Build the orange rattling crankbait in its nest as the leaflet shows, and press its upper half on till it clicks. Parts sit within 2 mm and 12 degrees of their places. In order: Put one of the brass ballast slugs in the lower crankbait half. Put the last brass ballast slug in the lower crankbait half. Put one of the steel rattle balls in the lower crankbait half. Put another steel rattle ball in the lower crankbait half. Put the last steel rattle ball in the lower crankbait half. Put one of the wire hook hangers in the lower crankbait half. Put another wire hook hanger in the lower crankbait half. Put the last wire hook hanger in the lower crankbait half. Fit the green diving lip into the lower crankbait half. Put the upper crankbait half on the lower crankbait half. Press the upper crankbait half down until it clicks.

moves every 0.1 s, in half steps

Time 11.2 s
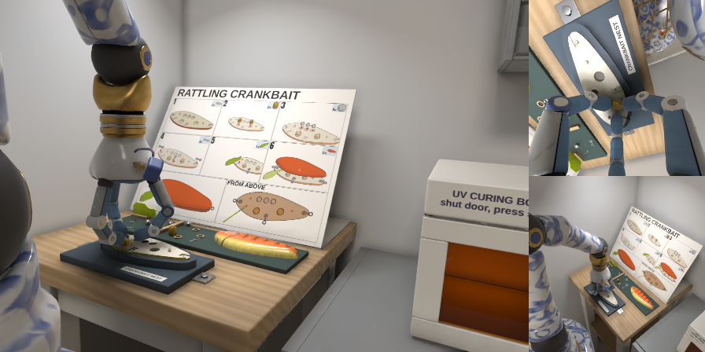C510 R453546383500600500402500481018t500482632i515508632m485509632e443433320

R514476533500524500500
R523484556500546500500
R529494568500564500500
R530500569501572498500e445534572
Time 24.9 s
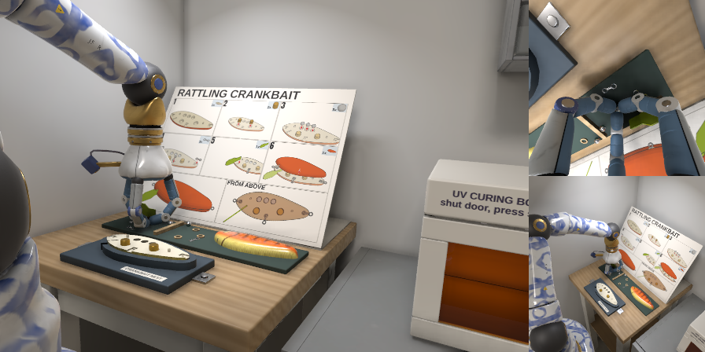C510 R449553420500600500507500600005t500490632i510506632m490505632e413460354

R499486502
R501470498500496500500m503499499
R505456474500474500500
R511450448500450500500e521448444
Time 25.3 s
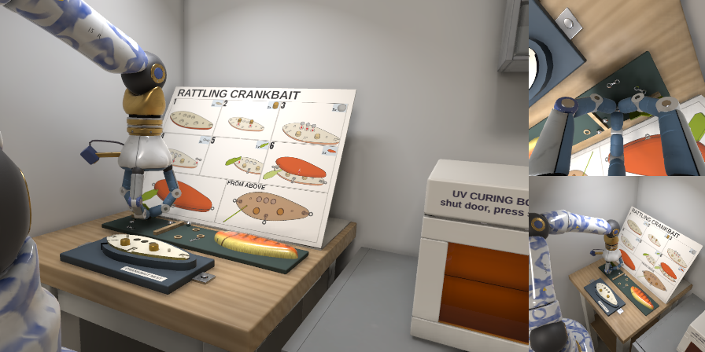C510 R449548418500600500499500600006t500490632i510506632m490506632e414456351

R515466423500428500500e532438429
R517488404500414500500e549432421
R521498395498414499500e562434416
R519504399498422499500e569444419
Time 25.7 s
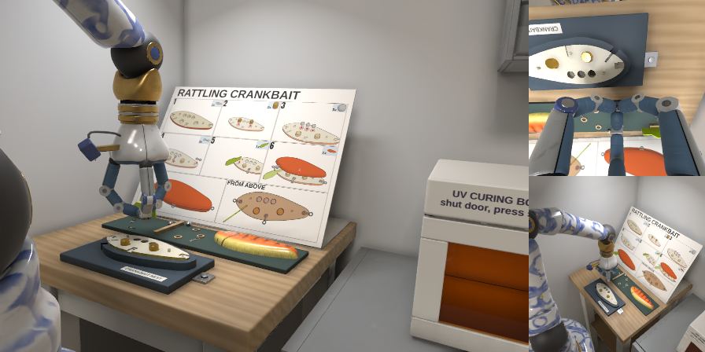C510 R453543398500600501442499582006t500490632i510506632m490506632e425441333

R513514427498452499500e550468448
R507522455498480499500e521488479
R503516479e504498495
Re499502502
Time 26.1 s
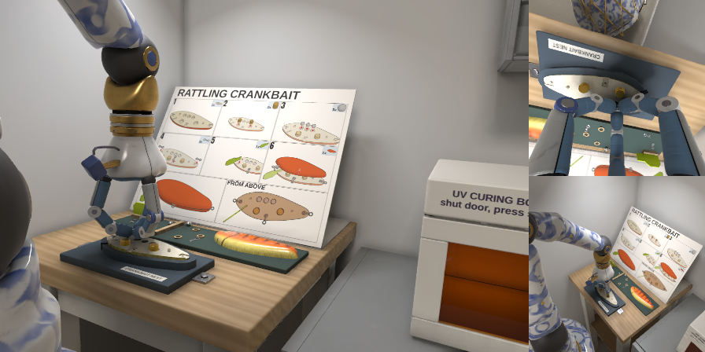C510 R455547387500600501425499567005t500490632i510506632m490506632e432436325

hold
hold
R501506498
R500510496
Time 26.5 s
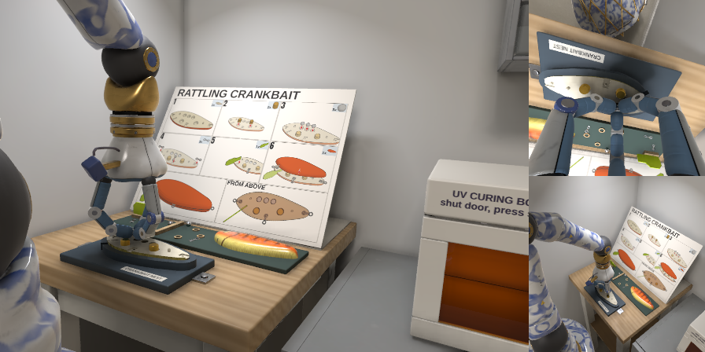C510 R455548387500600500425500567005t500490632i510506632m490506632e431436326

hold
R500502500
hold
R500500500
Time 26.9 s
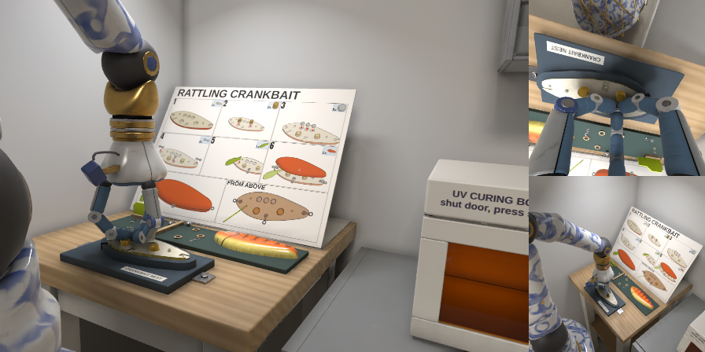C510 R455549386500600500426500567005t500490632i510506632m490506632e431437326

Ri498499499m502498498
Rt500501500i499500500m501499500
Rt500499500i501500500m500501500
Rt500498500i501501500m499501500
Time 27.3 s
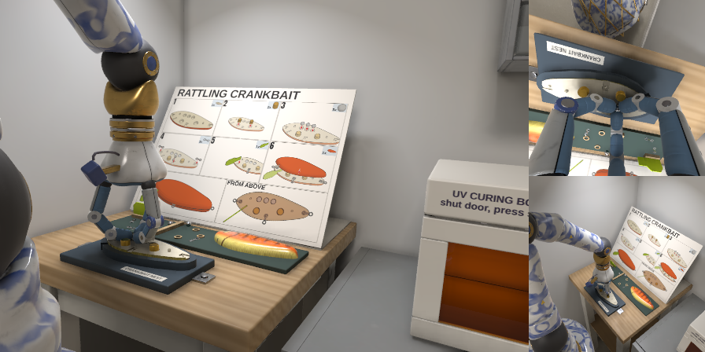C510 R455548386500600500426500567006t500489633i510506632m490506633e431437326

Rt500498500i502501500m498501500
Rt500497500i502501500m498501500
Ri503501500m498501500
Ri502501500
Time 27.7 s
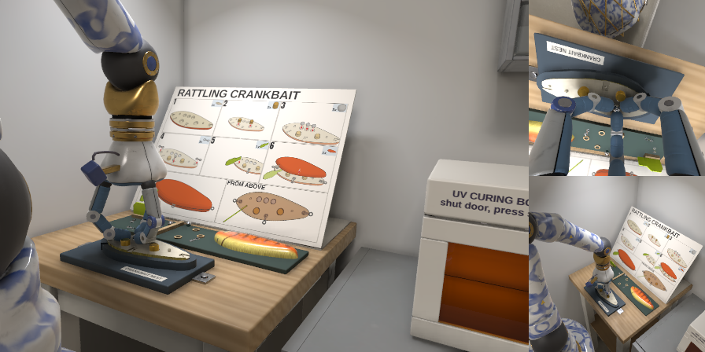C510 R455548386500600500426500567012t500486633i512507632m488507633e431437326

R500498500
R503488508500498500500
R508478521500494500500
R516480547500478500500t500499500
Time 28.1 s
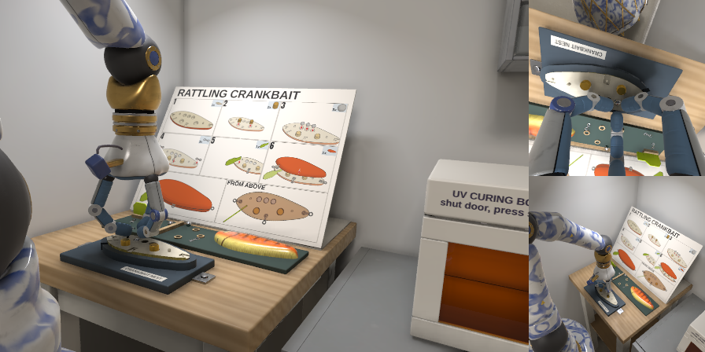C510 R456546389500600500424500565013t500486632i513508632m487507633e432437326

R524488572499460502500
R532498589499442502500
R535502597500432500500m499500500e502540587
R534504594502438501500e508542580
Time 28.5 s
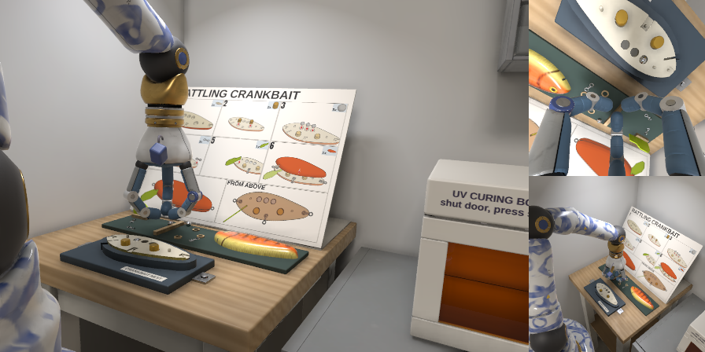C510 R463544407500600499404500529014t500485632i513508632m487507633e431444343

R530506584502450501500
R521514556502470501500
R511520529
R506512511
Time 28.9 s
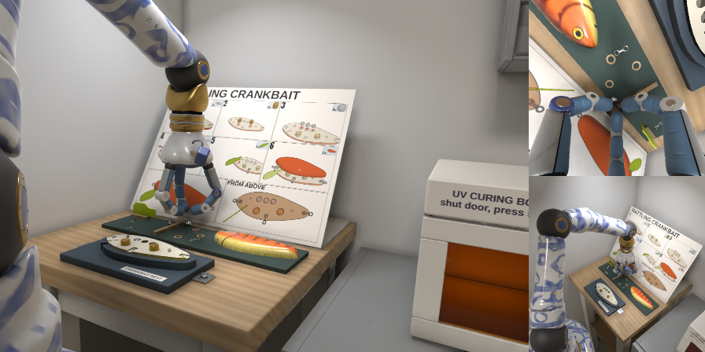C510 R467547420500600499400500505014t500485632i513508632m486507633e434451355

R502504505503500499500
hold
hold
hold
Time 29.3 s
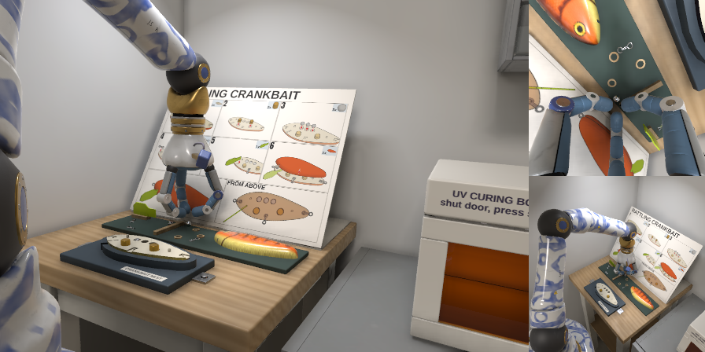C510 R468548421500600500400500505014t500485632i513508632m486507633e434451355

R502508496500510500500t500503500i498499500m503499499
R503518493500518500500t500501499i499499499
R502518495500514500500t500504498i495497497m506497496
R501512498t500500501i500499500m501500500
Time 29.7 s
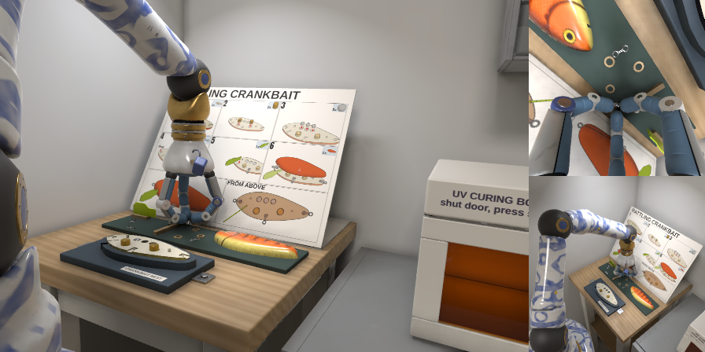C510 R468551420500600500401500514010t500487632i511507631m489506632e433452356

R500506500t500503499i497498498m503498498
R500502500t500500501i500500502m499501502
R503502499t500501499i498499500m502499500
R506502496t500504498i495497497m505497497
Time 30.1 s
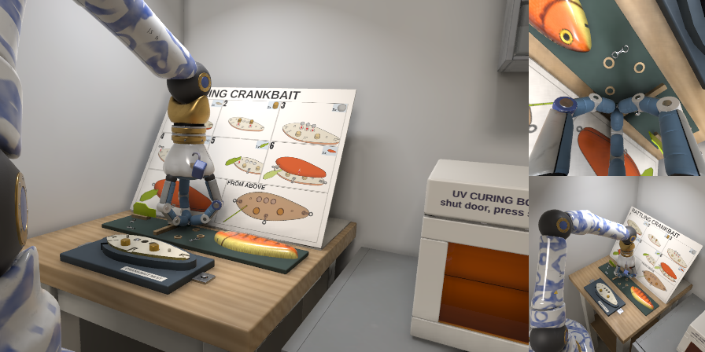C510 R468552420500600500401500515006t500488632i510506632m491506632e434452357

R508502497t500500501i501500501m499500501
R508502497
R505502498t500499501i502501502m497501502
Ri501501501m498501501
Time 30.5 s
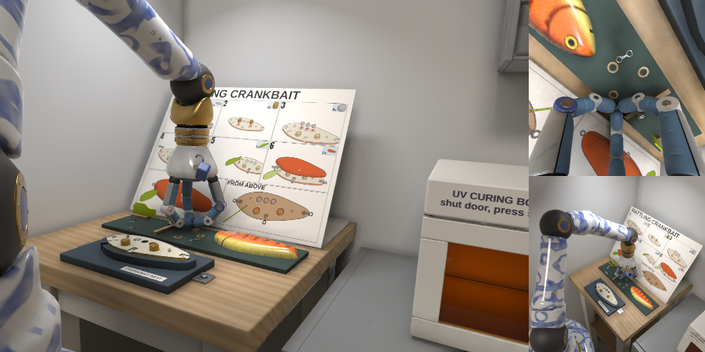C510 R470552419500600500401500515007t500488633i510505632m490505632e434452357

Rm499501500
hold
Rt500497500i502501500m498501500
R501504498
R499506497t500498500
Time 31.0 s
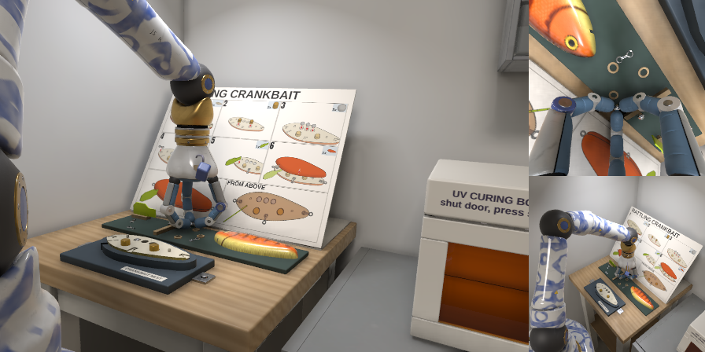C510 R470553419500600500401500515011t500486633i512507633m488507633e434452357

R498504499
R500504500
Rm500501500
hold
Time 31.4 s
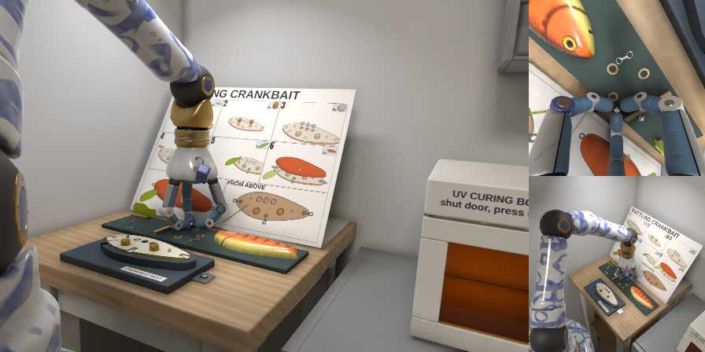C510 R470553419500600500401500515012t500486632i512507632m488507632e434452357

hold
Rt500505500i496498500m504498500
hold
hold
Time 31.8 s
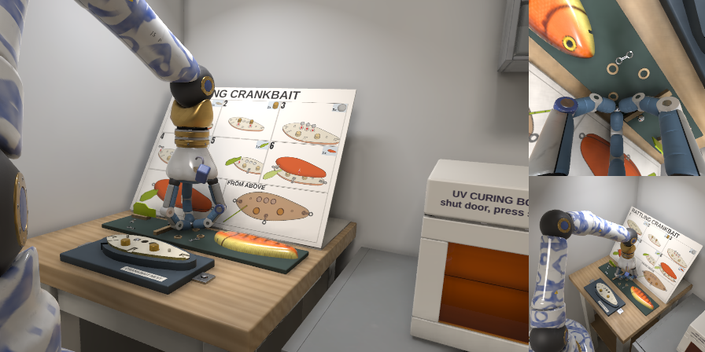C510 R470553419500600500401500515007t500489632i510506633m490506632e434452357

Rt500499500i499500500m501500500
Rt500501499i497498498m503499498
Rt500502498m503498497
Ri496498498m503498498
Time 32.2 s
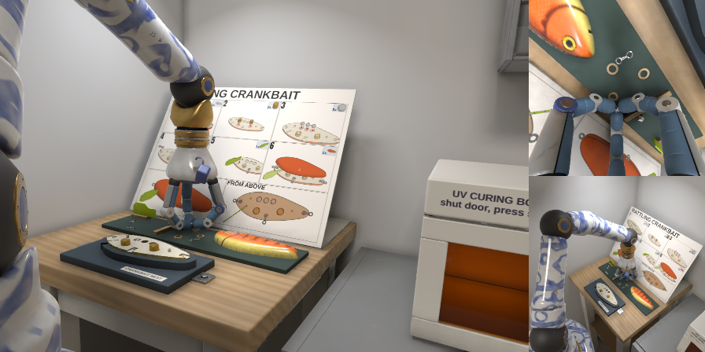C510 R470553419500600500401500515006t500489632i510505632m490505632e434452357

hold
hold
hold
hold
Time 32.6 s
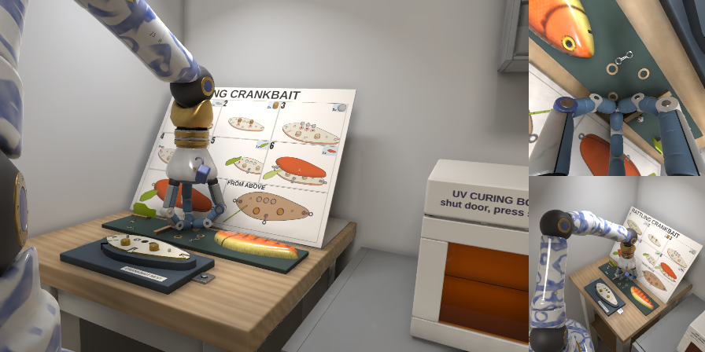C510 R470553419500600500401500514006t500489632i510505632m490505632e434452357

hold
hold
hold
R500490500
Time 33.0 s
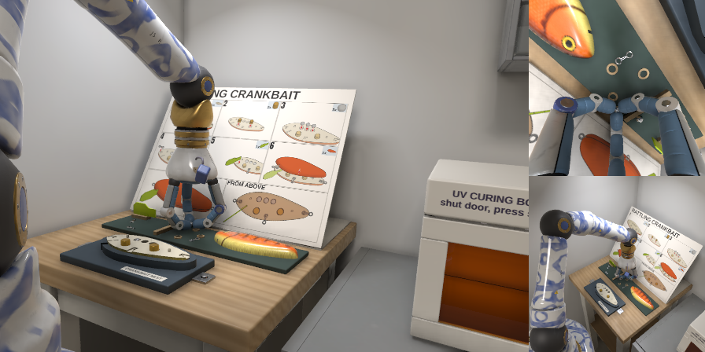C510 R470553419500600500401500515006t500489632i510505632m490505632e434452357

R498476495
R493464473500494500500
R483460446500486500500
R473474420500476500500e501450421
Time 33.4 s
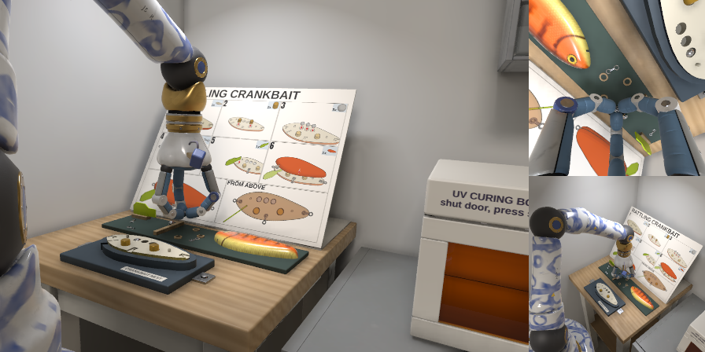C510 R467546410500600501400500507006t500489632i509505632m490505632e435446349

R467490399500470500500e508450409
R466498395498472499500
R469500403498476499500
R476506428497486501500
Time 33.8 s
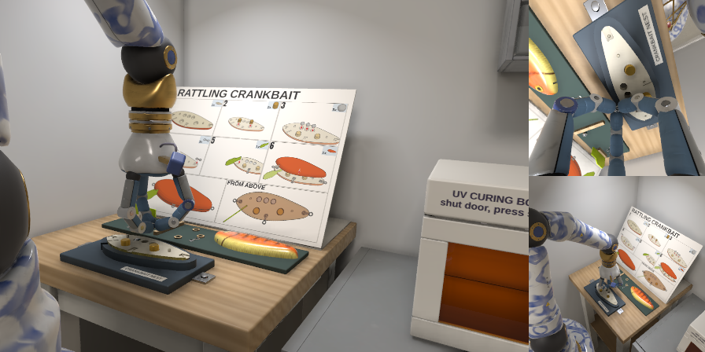C510 R460546391500600501401500489006t500489632i509505632m490505632e439436328

R486510454497494501500
R492506479
hold
hold
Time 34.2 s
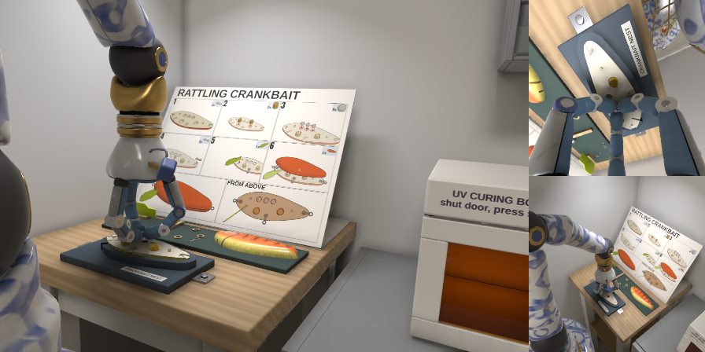C510 R458547385500600500401500486006t500489632i509505632m490505632e442434323

hold
R502506501
R502510501
R502506501
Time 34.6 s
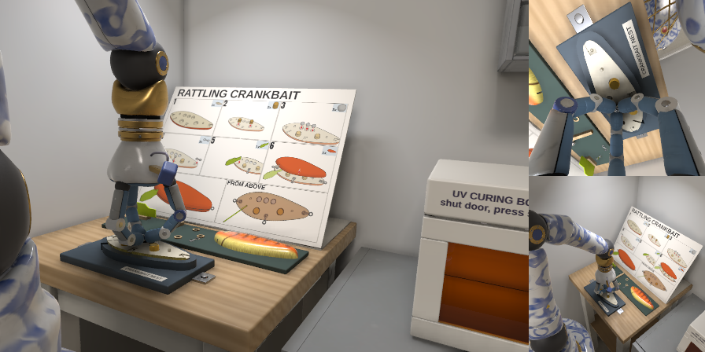C510 R458548385500600500401500486006t500489632i509505632m490505632e441434324

hold
hold
R500500500
Rt500501500i498499499m502499499
Ri499499500m501500500
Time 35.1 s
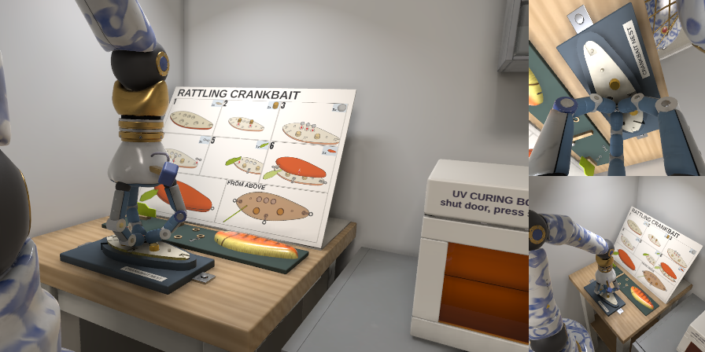C510 R458548385500600500401500486006t500489632i510505632m490505632e441434324

Rt500499500i501500500m499500500
Ri501501500m499501500
Rt500498499i502501499m498501499
Rt500497500i502501500m498501500
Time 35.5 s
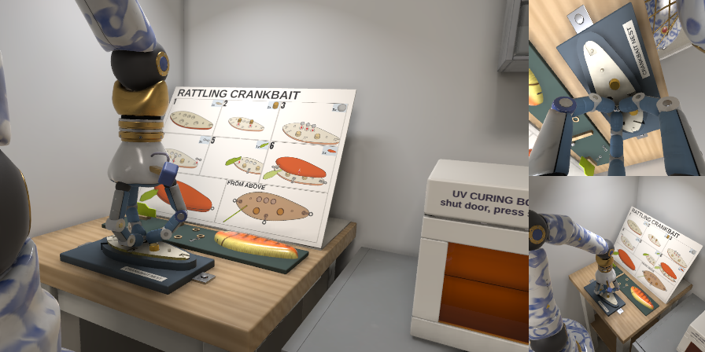C510 R458548385500600500401500486009t500487632i511506632m488506632e441434324

Rt500498500i502501500m498501500
Rt500498500i502501500
R499498502t500499500m499501500
R500490509i501501500
